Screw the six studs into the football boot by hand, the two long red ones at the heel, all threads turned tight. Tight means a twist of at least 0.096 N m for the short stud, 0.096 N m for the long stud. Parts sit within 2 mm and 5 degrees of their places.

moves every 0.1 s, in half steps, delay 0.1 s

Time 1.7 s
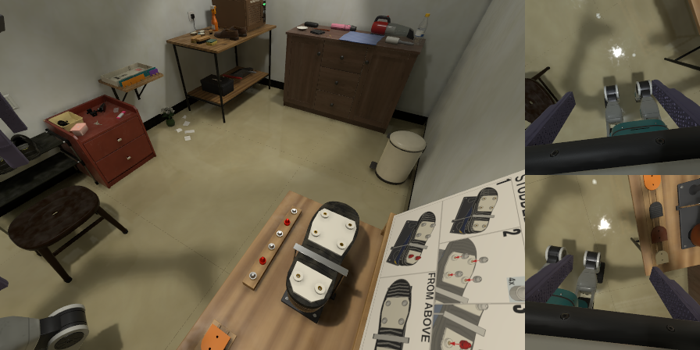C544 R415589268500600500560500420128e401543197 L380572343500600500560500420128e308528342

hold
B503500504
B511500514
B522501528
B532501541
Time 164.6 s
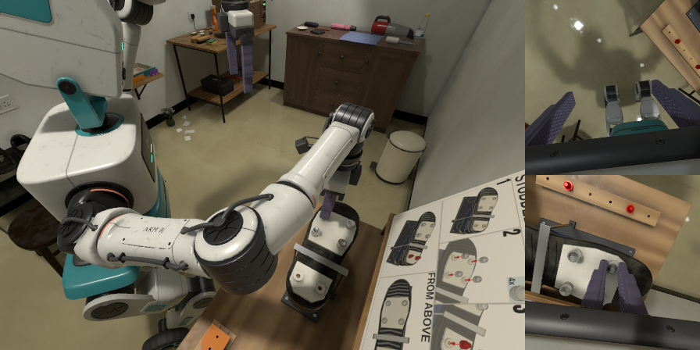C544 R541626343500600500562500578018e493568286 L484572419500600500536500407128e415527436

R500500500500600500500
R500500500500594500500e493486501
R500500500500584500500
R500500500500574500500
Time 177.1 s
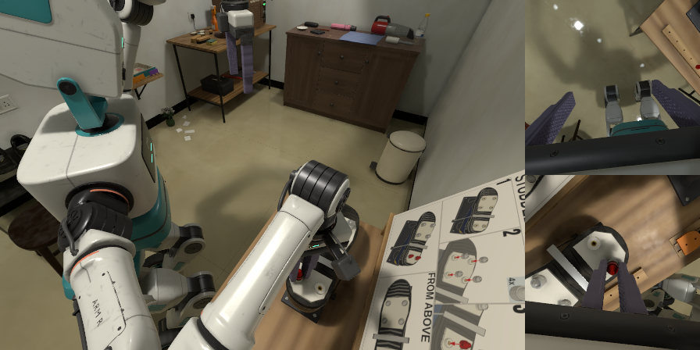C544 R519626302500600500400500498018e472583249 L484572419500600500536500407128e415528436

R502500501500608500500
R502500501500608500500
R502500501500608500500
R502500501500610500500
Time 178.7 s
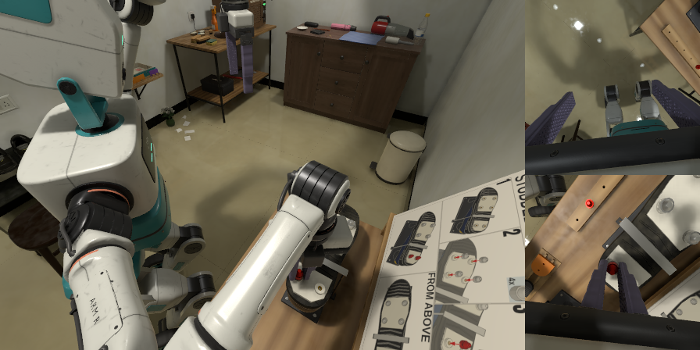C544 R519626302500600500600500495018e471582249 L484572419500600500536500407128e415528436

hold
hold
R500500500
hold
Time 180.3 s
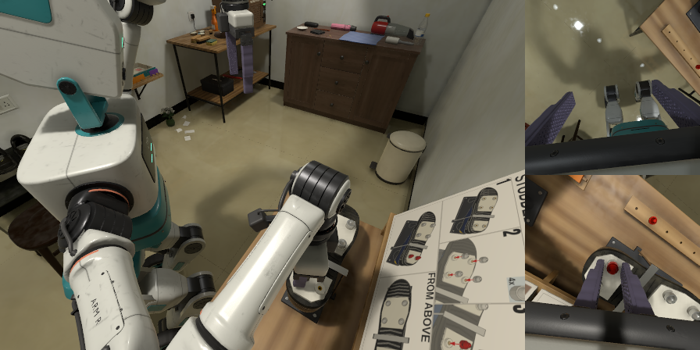C544 R519626302500600500478500598028e472583250 L484572419500600500536500407128e415528436

R500500500500392500500
R500500500500392500500
R500500500500392500500
R500500500500392500500
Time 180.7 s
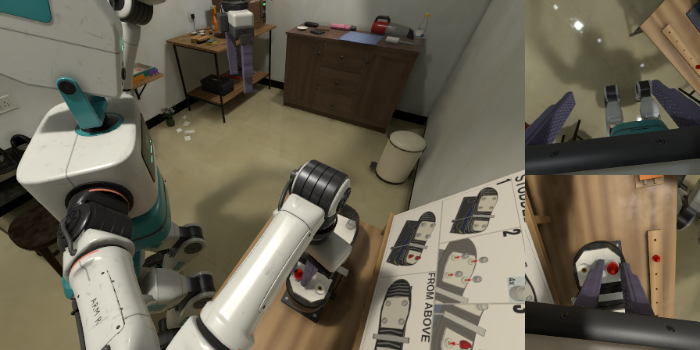C544 R519626302500600500419500558028e472583250 L484572419500600500536500407128e415527436

R500500500502390501500
R500500500502390501500e498498499
R500500500500392500500
R500500500501392498500
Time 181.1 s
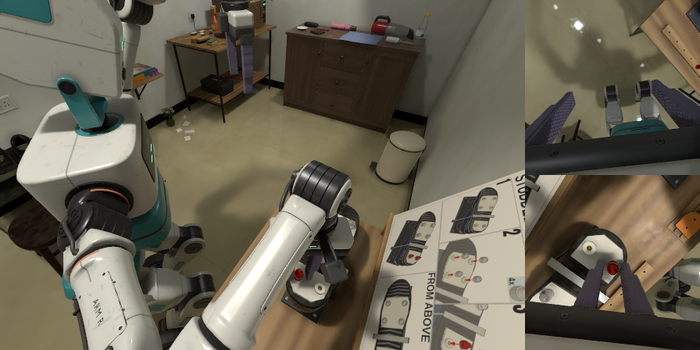C544 R519626302500600500402500478028e472583250 L484572419500600500536500407128e415527436

R500500500500392500500
R500500500500392500500
R500500500500392500500e500500500
R500500500500392500500
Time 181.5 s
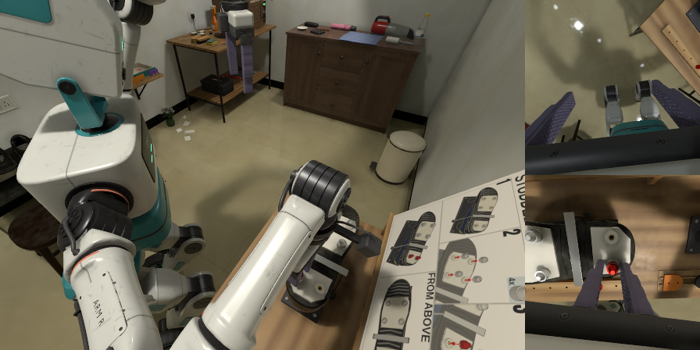C544 R519626302500600500451500413028e472584250 L484572419500600500536500407128e415527436

R500500500500392500494
R500500500500402500500
R500500500500420500500e498496499
R500500500500454500500
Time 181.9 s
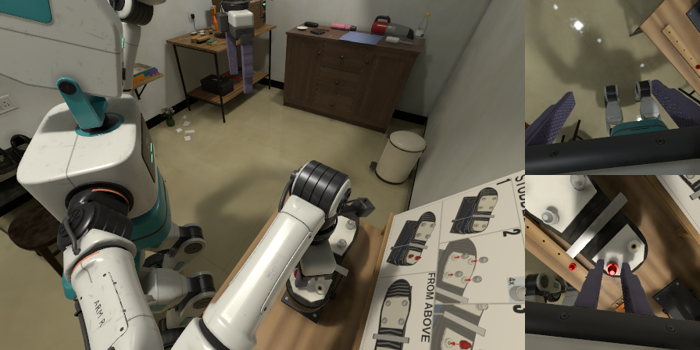C544 R519626302500600500525500403022e472584250 L484572419500600500536500407128e415527436

R500500500500484500500
hold
R500500500500502500491
hold
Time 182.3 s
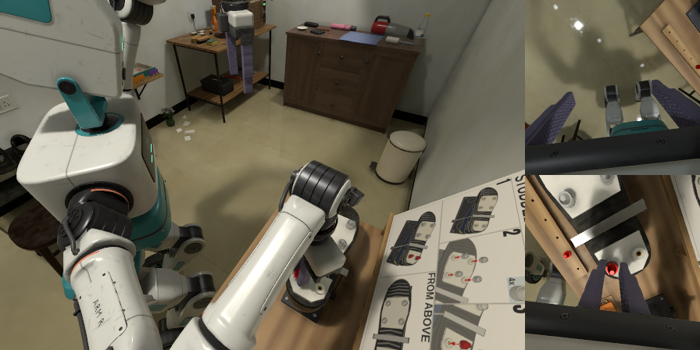C544 R519626303500600500538500408019e472584250 L484572419500600500536500407128e415527436

hold
R500500500500500500492
R500500500500500500492
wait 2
R500500500500534500500
R500500500500570500500
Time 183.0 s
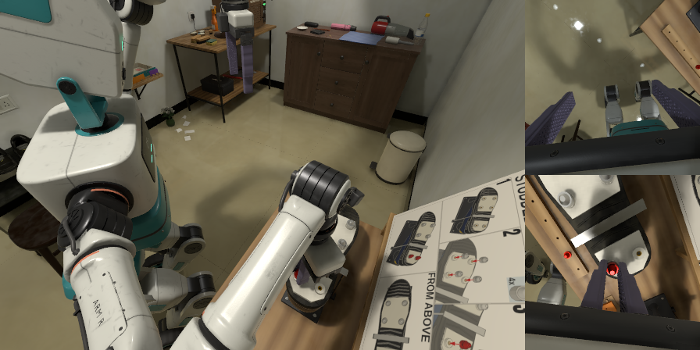C544 R519626302500600500534500406018e472584250 L484572419500600500536500407128e415527436

R500500500500592500500
R500500500500604500500
R500500500500608500500
R500500500499608502500e499490502
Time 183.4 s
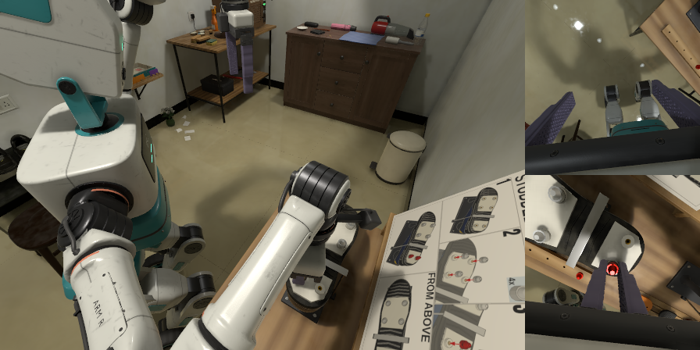C544 R519626302500600500463500407018e472584249 L484572419500600500536500407128e415527436

R500500500499608502500
R500500500500608500500
R500500500498608499500
R500500500498608499500
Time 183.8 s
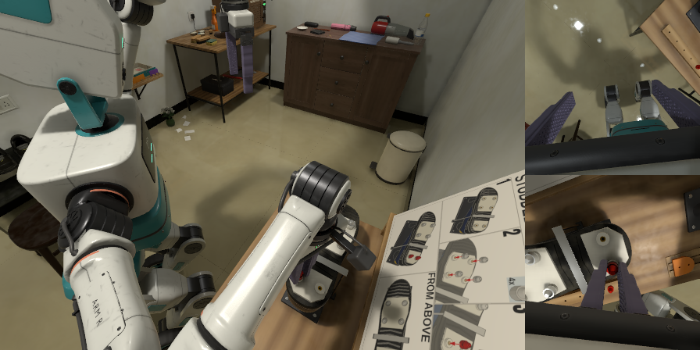C544 R519626302500600500406500465018e472583249 L484572419500600500536500407128e415528436

R502500501500608500500
R502500501500610500500e498496499
R502500501500610500500
R502500501500608500500
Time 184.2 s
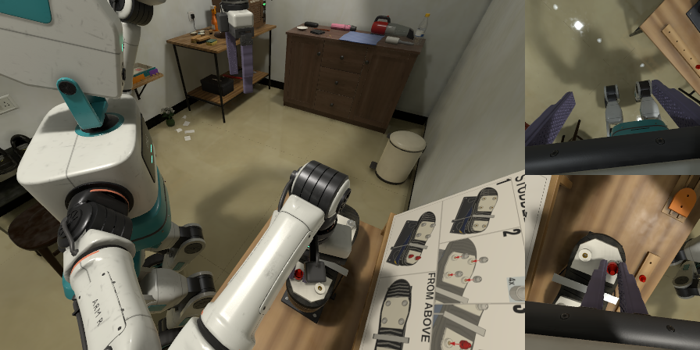C544 R519626302500600500417500555018e472583249 L484572419500600500536500407128e415528436

R502500501500608500500
R502500501500610500500e496494498
R502500501500610500500
R502500501500608500500
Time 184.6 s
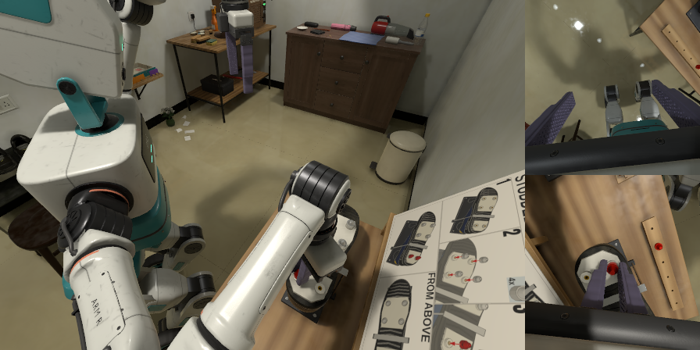C544 R519626302499600500475500597018e472582249 L484572419500600500536500407128e415527436

R503500499500608500500
R503500499498608499500
R503500499498610499500e499490502
R503500499498610499500
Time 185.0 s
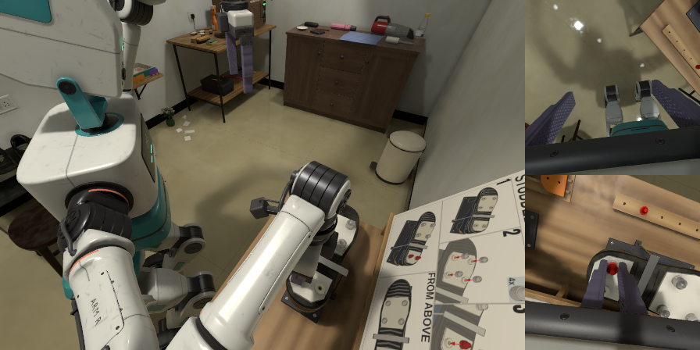C544 R519626303500600500555500584018e471582249 L484572419500600500536500407128e415527436

R503500499498608499500
R503500499500606500500
R501500498500596500500
R501500498500580500510
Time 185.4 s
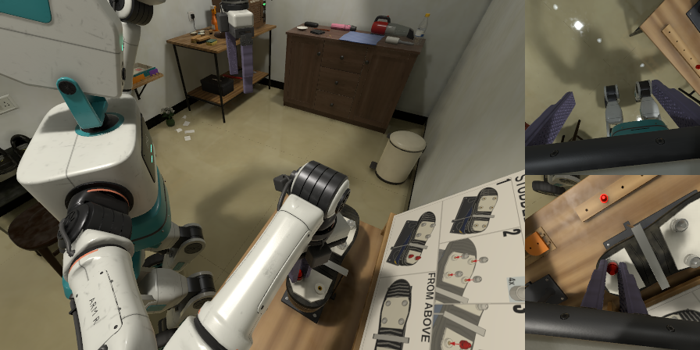C544 R519626303500600501599500517018e471582249 L484572419500600500536500407128e415527436

R501500498499548502500
hold
R501500498500502500500
hold
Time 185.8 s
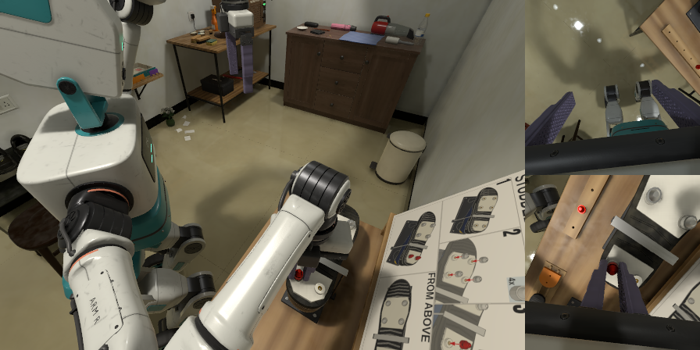C544 R519626302500600500599500487028e471582249 L484572419500600500536500407128e415527436

hold
R499498502500494500500
R500500500500464500500
R500500500500432500500e501494503
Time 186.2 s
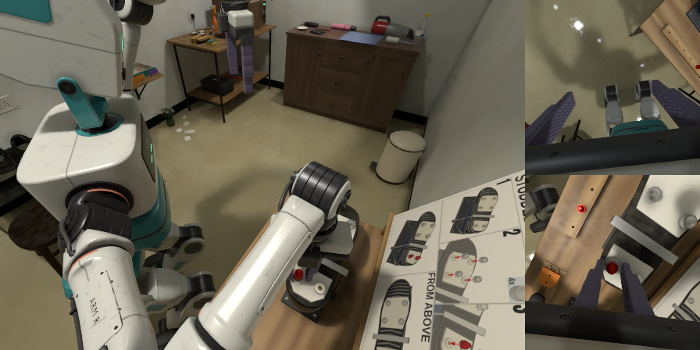C544 R519626302500600501600500499028e471582249 L484572419500600500536500407128e415527436

R500500500500410500500
R500500500500398500500
R500500500500392500500
R500500500501390498500
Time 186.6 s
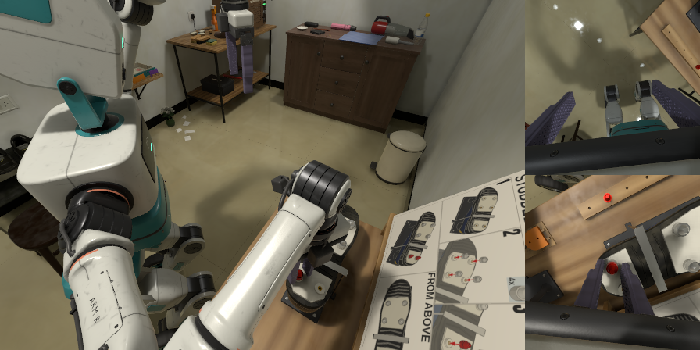C544 R519626302499600500580500560028e472582250 L484572419500600500536500407128e415528436

R500500500501392498500e498498499
R500500500500392500500
R500500500500392500500
R500500500500392500500
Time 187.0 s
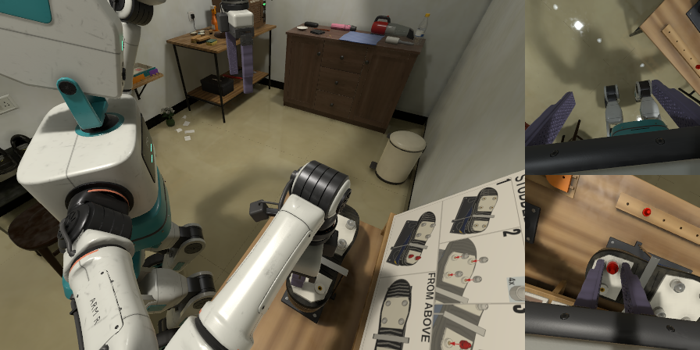C544 R519626303500600500499500600028e472582250 L484572419500600500536500407128e415528436

R498500499500392500500
R500500500500390500500e498498499
R500500500501390498500
R500500500503392499500
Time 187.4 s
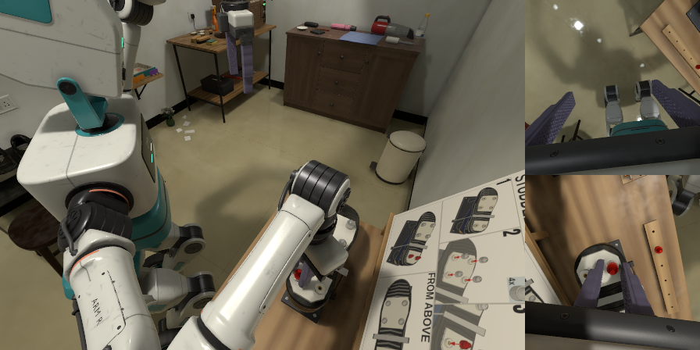C544 R519626302500600500432500573028e472583249 L484572419500600500536500407128e415528436

R501500498500392500500
R500500500500392500500
R499500502500392500500e500498500
R500500500500392500500
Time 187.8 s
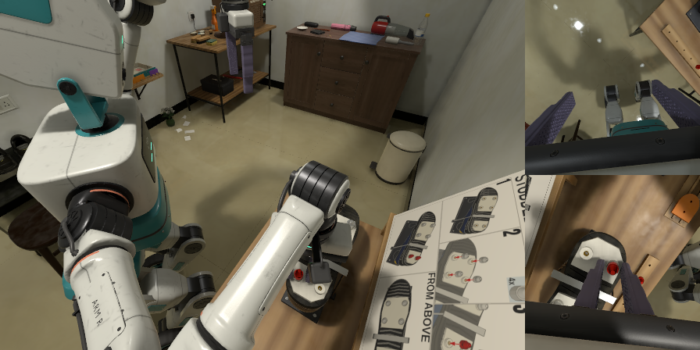C544 R519626302500600500400500499028e472583249 L484572419500600500536500407128e415528436

R500500500500392500500
R500502500500392500500
R500500500500390500500
R500500500500390500500e498496499
